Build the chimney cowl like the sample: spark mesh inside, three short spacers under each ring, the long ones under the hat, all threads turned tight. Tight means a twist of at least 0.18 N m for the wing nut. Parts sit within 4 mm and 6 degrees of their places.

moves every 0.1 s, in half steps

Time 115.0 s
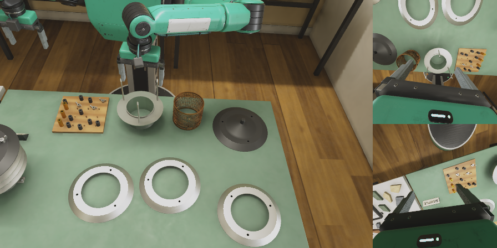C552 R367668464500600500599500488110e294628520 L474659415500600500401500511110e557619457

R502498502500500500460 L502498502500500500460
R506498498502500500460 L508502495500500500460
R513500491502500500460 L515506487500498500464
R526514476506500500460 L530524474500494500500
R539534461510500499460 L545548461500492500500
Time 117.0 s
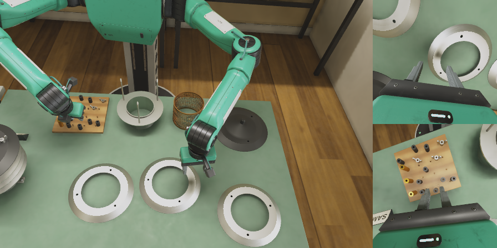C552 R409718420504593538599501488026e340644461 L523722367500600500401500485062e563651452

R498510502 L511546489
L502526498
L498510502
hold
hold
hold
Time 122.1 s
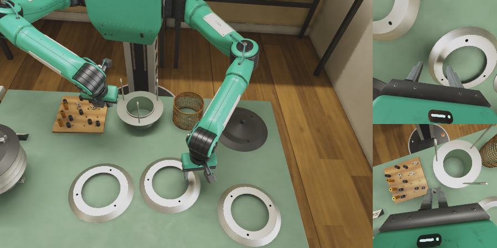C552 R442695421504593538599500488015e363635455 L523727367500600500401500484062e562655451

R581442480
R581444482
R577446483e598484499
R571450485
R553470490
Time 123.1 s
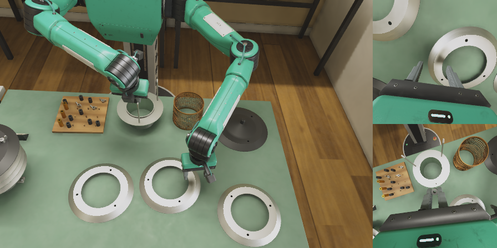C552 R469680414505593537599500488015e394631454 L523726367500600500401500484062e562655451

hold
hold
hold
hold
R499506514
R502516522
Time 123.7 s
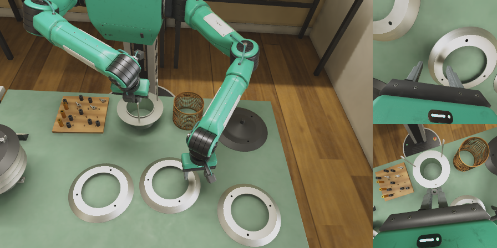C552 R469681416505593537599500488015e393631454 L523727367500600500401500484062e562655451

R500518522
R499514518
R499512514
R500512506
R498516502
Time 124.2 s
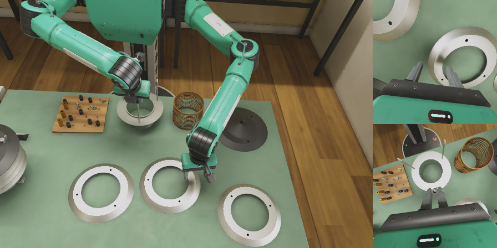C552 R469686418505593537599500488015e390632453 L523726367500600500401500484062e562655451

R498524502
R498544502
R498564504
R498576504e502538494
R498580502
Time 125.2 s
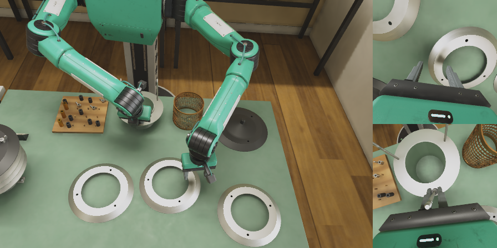C552 R469715418505593537599500488015e390648450 L523727367500600500401500484062e562655451

hold
R498498502
hold
R498498502500500500510
hold
hold
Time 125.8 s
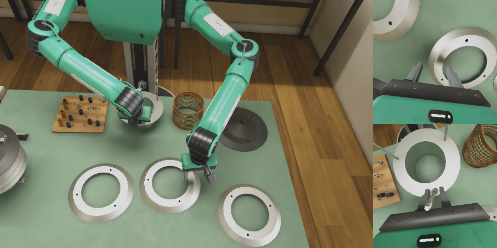C552 R469716418505593537599500488025e390648450 L523727367500600500401500484062e562655451

hold
R498494500
R497484486
R494468472
R494440470
R494414472
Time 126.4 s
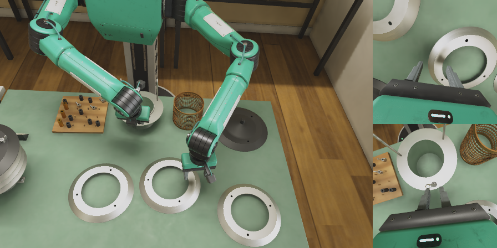C552 R469708413505593537599500488025e393646451 L523727367500600500401500484062e562655451

R495398484e523454508
R496392498e517448511
R494392504e511448513
R489392511
R473398522
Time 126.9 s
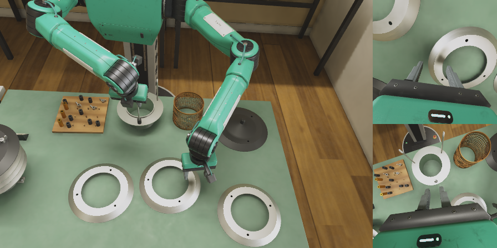C552 R467679412505593537599500488025e394631454 L523726367500600500401500484062e562655451

R454410535
R435432551
R422458564
R415480568e393476520
R413496570e393484524 Le492498495
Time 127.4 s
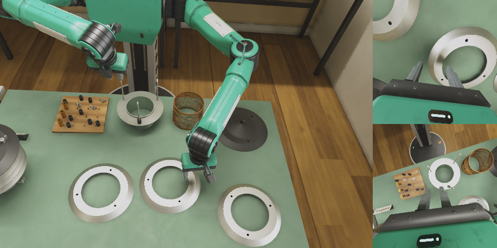C552 R453664423505593537599500488025e370619458 L523727367500600500401500484062e562655451

R415512570e396496525
R417526568
R422544564
R430562557500500500500
R439576550e431530521
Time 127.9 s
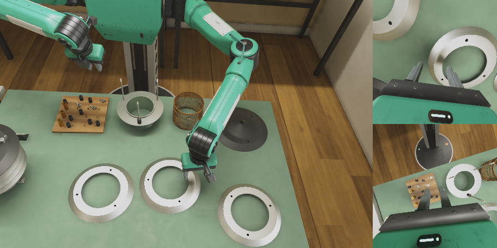C552 R431671441505593537599499488025e343622466 L523726367500600500401500484062e561654451

R447584544
R456592537
R462598533
R466600528e470546504
R468596526e476544504
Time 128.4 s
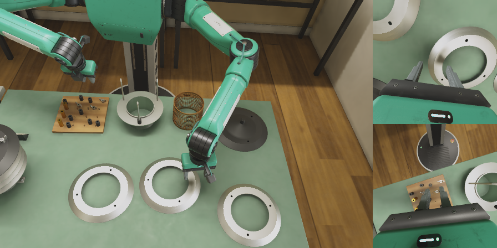C552 R417700452505593537599500488025e330633469 L523727367500600500401500484062e561654451

R472592526e476546504
R475586522e482546501
R485566513e496534496
R492548507
R498524504
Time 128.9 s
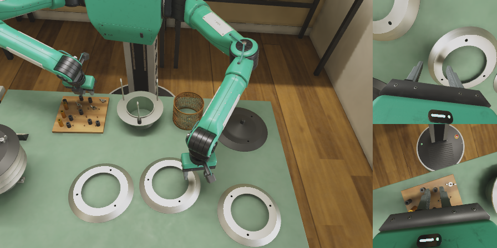C552 R412720456505593537599500488025e326643470 L523726367500600500401500484062e561654451

R500506502
hold
hold
R498512502
R498526502
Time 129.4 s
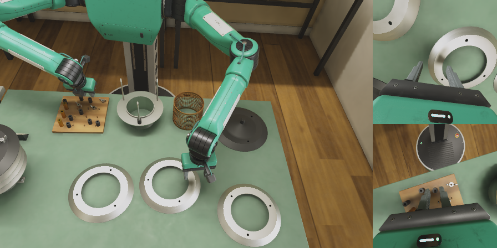C552 R412723456505593537599500488025e326644469 L523726367500600500401500484062e561654451

R498532502
R498530500
R498526502
R498520502
R498512502
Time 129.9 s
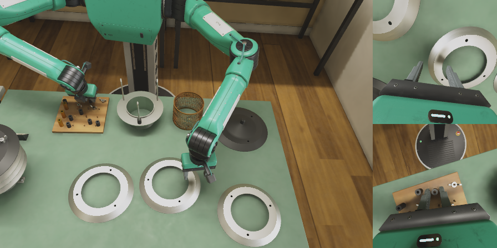C552 R412731456505593537599500488025e327649468 L523726367500600500401500484062e561654451

hold
hold
R500498502500500500475
hold
hold
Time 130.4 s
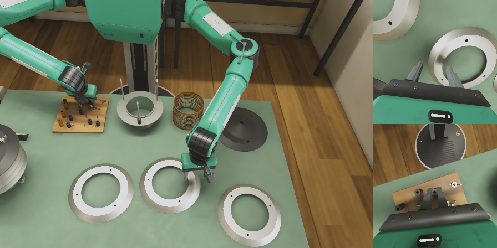C552 R412731456505593537599500488014e327649468 L523726367500600500401500484062e561654451

hold
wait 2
R498478502
R500454502
R512428499e510462499
R526412498e520452495
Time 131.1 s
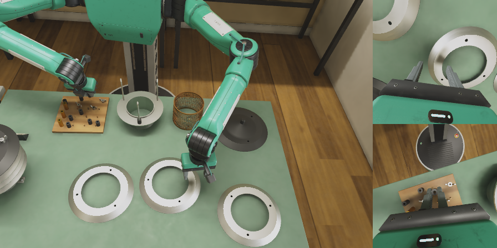C552 R413719455505593537599500488014e327644469 L523726367500600500401500484062e561654451

R544410495e531454488
R556412494e545460481
R562414494e553462478
R564414494e555460480
R566418491e559464480
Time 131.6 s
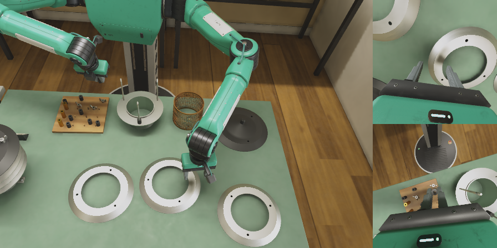C552 R428698453504593537599500488014e339631465 L523727367500600500401500484062e561654451

R572424491e567466479
R582434490500500500500e577472477
R588448490e585480476
R595460489e595486475
R599474489e597496477
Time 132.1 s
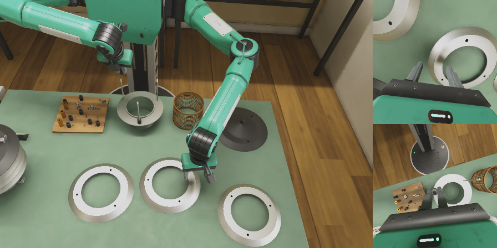C552 R454681450504593537599501488014e360623459 L523727367500600500401500484062e561654451

R601486489e603500481
R603496487e605506485
R601498487e603512489
R591500490e594512495
R564510494
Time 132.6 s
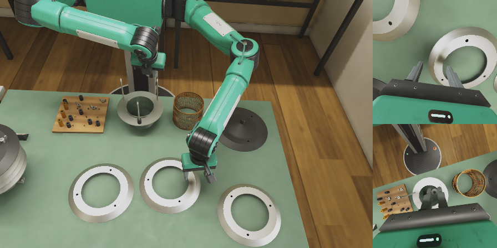C552 R480680446504593537599501488014e388624455 L524727367500600500401500484062e561654451

R534516498
R512512499
hold
hold
hold
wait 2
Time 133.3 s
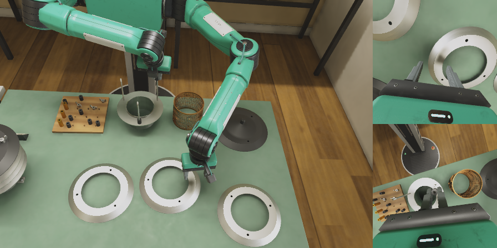C552 R485682446504593537599500488014e393626455 L523726367500600500401500484062e561654451

hold
R497504516
R498510526
R500510522
R499510512
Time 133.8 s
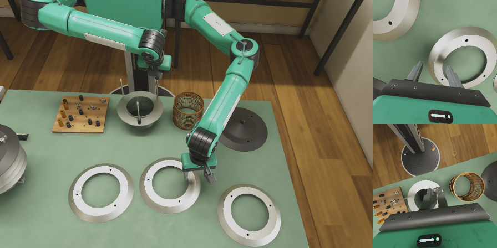C552 R485685449504593537599500488014e392626455 L523726367500600500401500484062e561654451

R498514506
R498520502
R498538502
R498558502
R498576502e505540490
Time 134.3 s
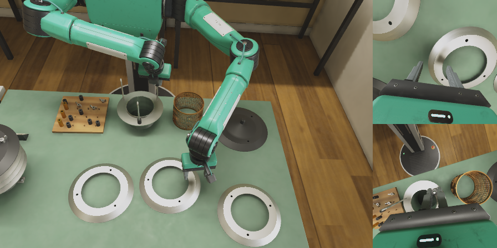C552 R485696449504593537599500488014e393631453 L523726367500600500401500484062e561654451

R498584502e507540491
R498578504
R498570504
R498552502
R498532502
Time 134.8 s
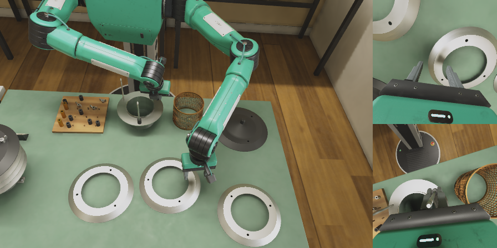C552 R485715449504593537599500488014e394641451 L523727367500600500401500484062e561654451

R498512502
hold
hold
R498498502500500500511
hold
hold
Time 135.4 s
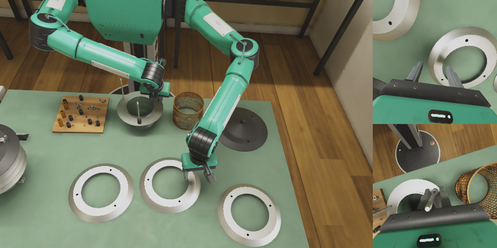C552 R485716449504593537599500488025e394643451 L523727367500600500401500484062e561654451

hold
R498490494
R494476476
R476460468
R446448468
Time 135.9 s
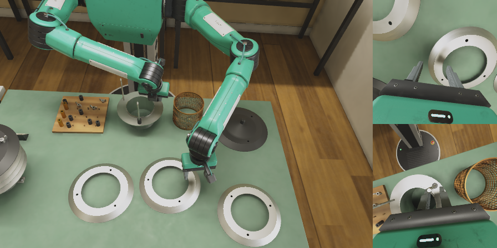C552 R483711445504593537599500488025e392641451 L524727367500600500401500484062e561654451

R418446478e430468503
R403450489e414466508
R395460495e407472513
R392474498
R388488498
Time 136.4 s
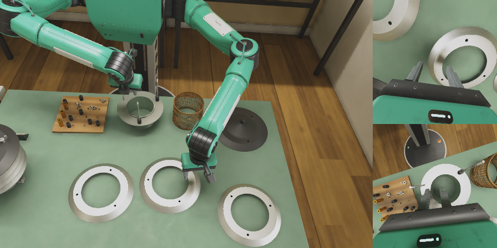C552 R457700441505593537599500488025e368633454 L523726367500600500401500484062e561654451

R388506498
R390522498e411508524
R394534497e418514526
R394540497e420522528
R396542499e424526529
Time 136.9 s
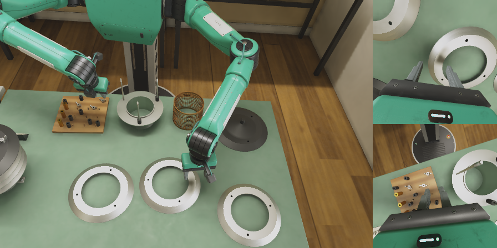C552 R427706439505593537599500488025e343636461 L523727367500600500401500484062e562654451

R400544499e432524531
R406546499e438528530
R430546499e457528521
R466546500e484524505
R490534501
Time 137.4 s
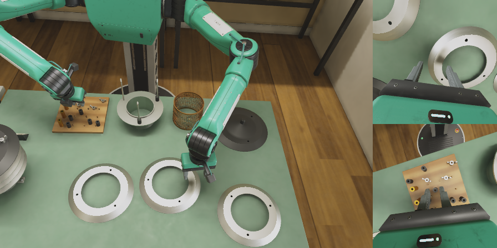C552 R406719439505593537599500488025e328642468 L523726367500600500401500484062e562654451

R498514500
R500502502
hold
hold
R498512502
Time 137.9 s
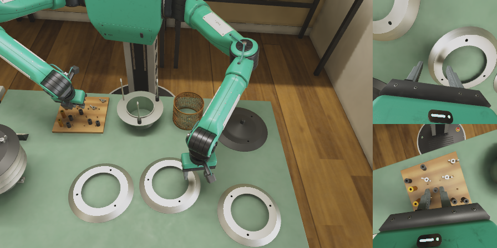C552 R406721439504593537599500488025e329643468 L523726367500600500401500484062e561654451

R498526502
R498532502
R500530502
R500526502
R498520502
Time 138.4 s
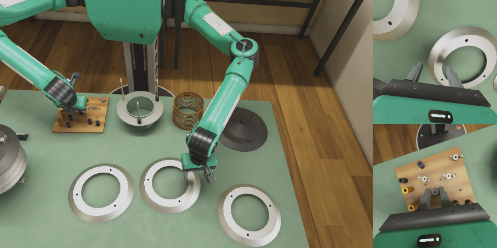C552 R406729439504593537599500488025e329648467 L523727367500600500401500484062e561654451

R498512502
hold
hold
R500498502498500500475
hold
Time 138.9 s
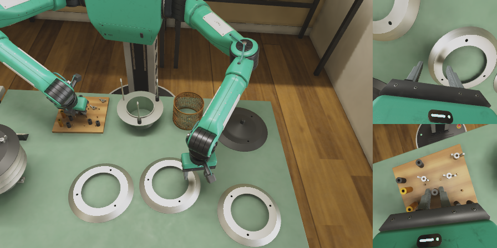C552 R406731439504593537599500488015e329649467 L523726367500600500401500484062e561654451

hold
hold
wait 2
R498476502
R502450502e498476504
R518428505e510462499
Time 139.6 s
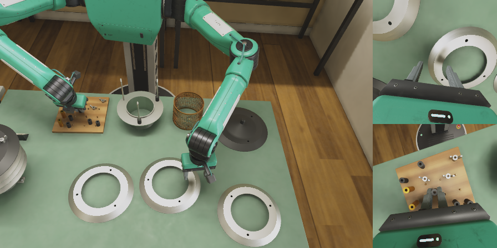C552 R406726438504593536599500488014e329646467 L523727367500600500401500484062e561654451

R539416507e524458492
R561416508e539460483
R575422511e549464479
R583422512e557462478
R583422512e559464480
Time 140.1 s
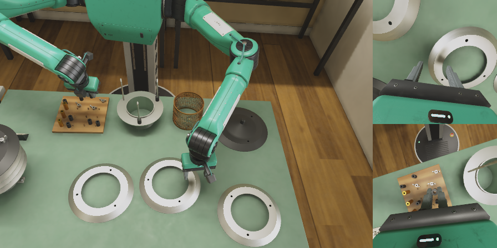C552 R423704441504593537599500488014e340634463 L523727367500600500401500484062e561654451

R581424512e561468482
R581424512e565466483
R577426513e565468485
R571434511e561470490
R555458508
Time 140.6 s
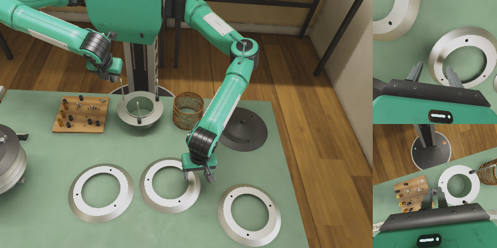C552 R445684443504593537599500488014e357624460 L523727367500600500401500484062e561654451

R535484508
R514496505
hold
hold
hold
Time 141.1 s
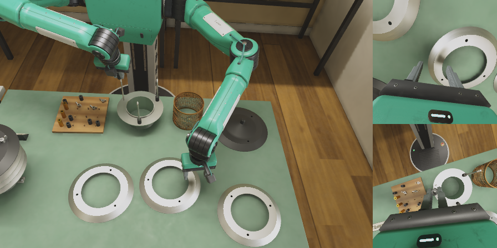C552 R450682444504593537599500488014e361623459 L523726367500600500401500484062e561654451

hold
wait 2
R499506512
R500512522502500500500 L498498502
R499512520 L498504502
R499510510 L498510502500498500500
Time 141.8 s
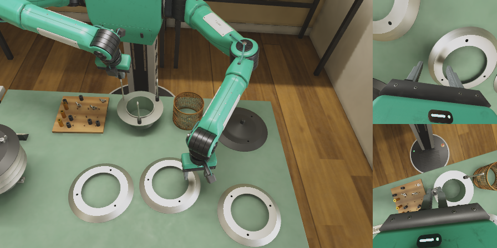C552 R450684447504593538599500488014e360624459 L523727367500600500401500484062e561654451

R498514504 L498514502
R498522504 L496514502
R498540504e501522492 L496514502
R498560502e503528490 L498514502
R498576502e505536488 L500516502
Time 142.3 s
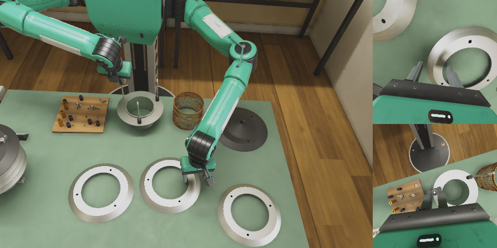C552 R450694447504593538599500488014e361628457 L523732367500600500401500483062e561656450

R498582502e505546486 L500516502
R498576502e505544488 L498512502500500502500
R498568502e505540490 L496506502
R500550502e505532492 L498504502
R498530502e502518496 L498506502
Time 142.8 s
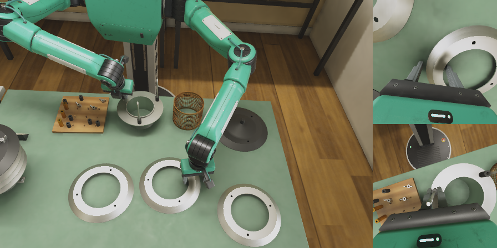C552 R450714447504593538599500488014e362638454 L523735366499600500401499483062e560658450

R498512502
hold
hold
L498500504500500500460
L498500504500500500460
